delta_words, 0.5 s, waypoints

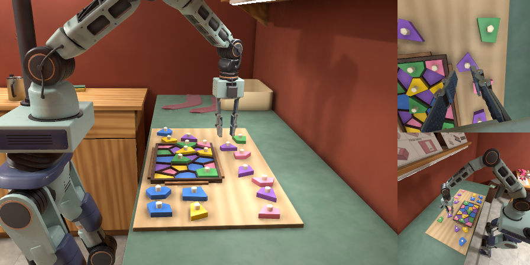R 104 389 1165, 0 100 0, 97 0 23, 34. Base. Camera 477, 1 32 95, 100 -2 0

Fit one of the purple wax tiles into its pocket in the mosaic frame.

R right 9 down 11 away 8 tipaway 0 B500500500
